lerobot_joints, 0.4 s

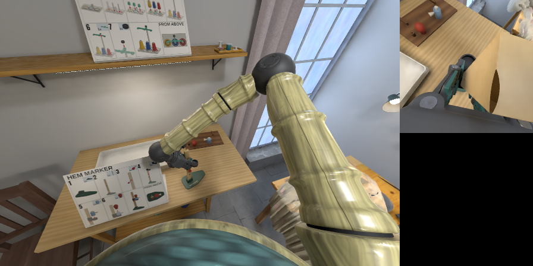R joints 111 -2 58 115 -95 -85 -15, 556 105 201, 37 -43 -82, -78 -63 -2, 20. Torso joints 765. Camera 133 7 820, 74 7 -67, 9 -100 0
{"j1.pos": 110.9, "j2.pos": -2.2, "j3.pos": 58.2, "j4.pos": 115.4, "j5.pos": -94.7, "j6.pos": -85.3, "j7.pos": -15.0, "grip.pos": 18, "t1.pos": 765.0}

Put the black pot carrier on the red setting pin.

{"j1.pos": 110.8, "j2.pos": -2.2, "j3.pos": 58.1, "j4.pos": 115.6, "j5.pos": -95.1, "j6.pos": -85.1, "j7.pos": -15.2, "grip.pos": 33, "t1.pos": 764.7}
